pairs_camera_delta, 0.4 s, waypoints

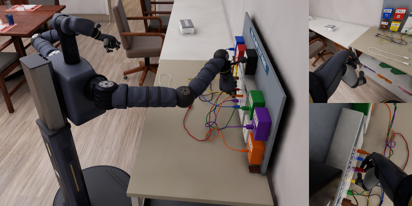R 425 -69 1471, 54 28 80, -13 96 -25, 7, tips 18 31 107, 18 62 108, 7 43 74, -10 41 65, -22 39 59. L -243 -316 1729, 39 90 20, -70 43 -57, 13, tips 17 -27 107, 17 -67 107, 6 -43 74, -10 -40 66, -21 -39 59. Base. Camera 941, -4 -82 -57

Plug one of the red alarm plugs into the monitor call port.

R: position x=-18 y=+0 z=+3 rotation rx=-0.7 ry=+3.0 rz=-3.6 grip=-1 thumb thumb_x=+0 thumb_y=+1 thumb_z=+0 index index_x=+0 index_y=+1 index_z=+0 middle middle_x=+0 middle_y=+0 middle_z=+0 ring ring_x=+0 ring_y=+0 ring_z=+0 little little_x=+0 little_y=+0 little_z=+0 | L: position x=+0 y=+0 z=-1 grip=-1 thumb thumb_x=+0 thumb_y=+0 thumb_z=+0 index index_x=+0 index_y=+0 index_z=+0 middle middle_x=+0 middle_y=+0 middle_z=+0 little little_x=+0 little_y=+1 little_z=-1 | base forward=+0 left=+0 turn_left=+0.0
